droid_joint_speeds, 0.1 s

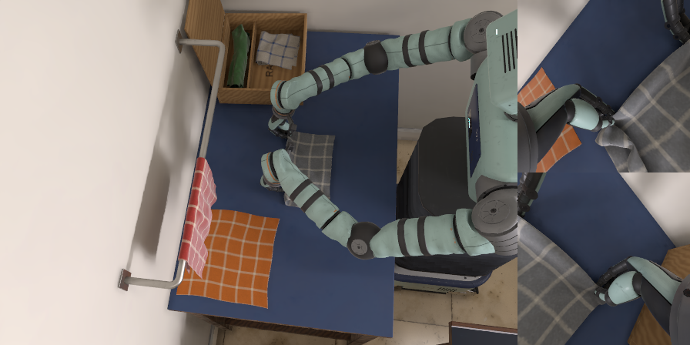R joints 60 21 -34 67 78 -113 74, 565 -105 28, -49 3 -87, 87 1 -49, 0, tips 13 37 102, 18 47 104, 3 45 104. L joints 63 18 -38 63 78 -110 76, 566 69 29, -49 -3 -87, -87 1 49, 0, tips 13 -33 105, 21 -41 105, 4 -41 105. Torso joints 227. Base. Camera 453 565 1364, 13 -37 -92, -99 -12 -9

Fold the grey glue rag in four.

[0.06, -0.06, -0.02, -0.22, -0.10, 0.17, -0.16, 0.99, 0.000, 0.000, 0.000, 0.000, 0.000, 0.000, 0.000, 0.000, 0.000, 0.12, -0.11, 0.02, -0.40, 0.00, 0.11, -0.23, 0.99, 0.000, 0.000, 0.000, 0.000, 0.000, 0.000, 0.000, 0.000, 0.000, 0.000, 0.000, 0.000, 0.00]
